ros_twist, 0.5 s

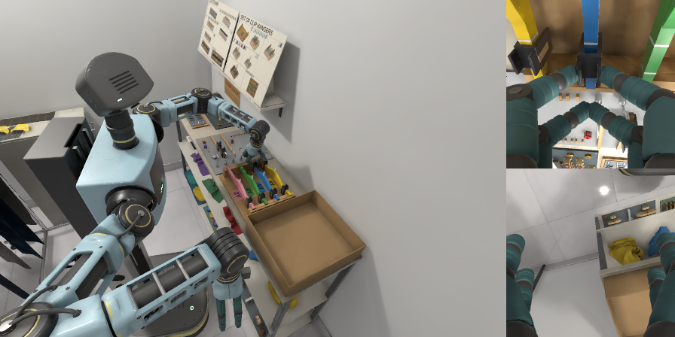R 290 -375 214, 0 0 -100, 0 100 0, 112, tips 19 -66 131, 19 66 131, -19 66 131, -19 -66 131. L 502 282 89, -1 28 -96, -96 -27 -7, 13, tips 19 13 129, 19 -16 131, -19 -5 127, -19 3 126. Base. Camera 260 -618 874, 20 71 -67, 98 -20 7

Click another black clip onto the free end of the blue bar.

right_twist: {linear: {x: -0.004, y: -0.001, z: 0.001}, angular: {x: 0.00, y: 0.00, z: 0.00}}
right_gripper: {position: 0.112}
right_thumb: {thumb_x: 0.000, thumb_y: 0.000, thumb_z: 0.000}
right_index: {index_x: 0.000, index_y: 0.000, index_z: 0.000}
right_middle: {middle_x: 0.000, middle_y: 0.000, middle_z: 0.000}
right_ring: {ring_x: 0.000, ring_y: 0.000, ring_z: 0.000}
left_twist: {linear: {x: -0.004, y: -0.001, z: -0.049}, angular: {x: 0.00, y: -0.01, z: 0.00}}
left_gripper: {position: 0.000}
left_thumb: {thumb_x: -0.001, thumb_y: -0.003, thumb_z: -0.004}
left_index: {index_x: 0.000, index_y: 0.002, index_z: 0.005}
left_middle: {middle_x: 0.000, middle_y: 0.000, middle_z: 0.000}
left_ring: {ring_x: 0.000, ring_y: 0.000, ring_z: 0.000}
cmd_vel: {linear: {x: 0.000, y: 0.000}, angular: {z: 0.000}}
